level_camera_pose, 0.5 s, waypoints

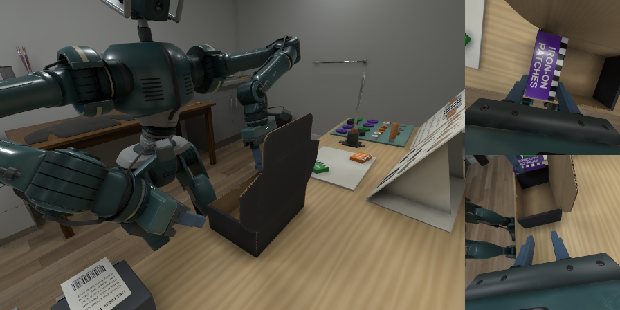R -92 266 327, 47 70 53, 75 1 -67, 34. L 88 301 592, 21 96 -17, -67 2 -74, 56. Base. Camera 1224, -2 41 91, 100 5 0
R477567332547570553575501433034 L522575398521596483433502426056 B500500500

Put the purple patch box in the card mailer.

L501578375521596483433501426045
